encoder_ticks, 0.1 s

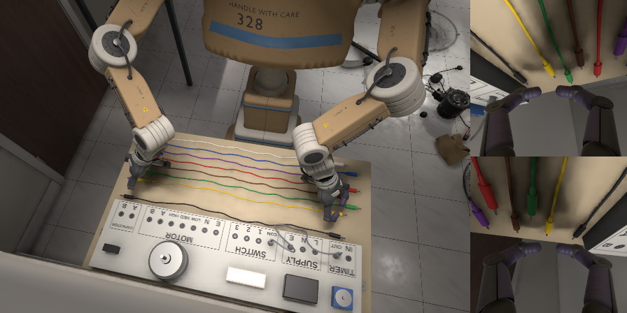R joints 88 15 -129 69 -74 -10 139, 455 -383 45, 9 -51 -86, 99 16 0, 21, tips 0 -19 130, 0 19 131. L joints 88 1 -127 71 -77 -11 141, 455 266 47, 20 47 -86, -92 39 0, 21, tips 0 19 130, 0 -18 130. Torso joints 584. Base. Camera 750 45 890, -44 -12 -89, -19 98 -4
3052,2224,576,2832,1202,1936,3626,21,0,-19,130,0,19,131,3047,2063,599,2857,1169,1919,3654,21,0,19,130,0,-18,130,584,0,0,2048

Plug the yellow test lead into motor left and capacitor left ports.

3028,2201,567,2801,1204,1923,3632,21,0,-20,131,0,20,131,3021,2038,585,2819,1169,1910,3654,21,0,19,130,0,-18,130,584,0,0,2048
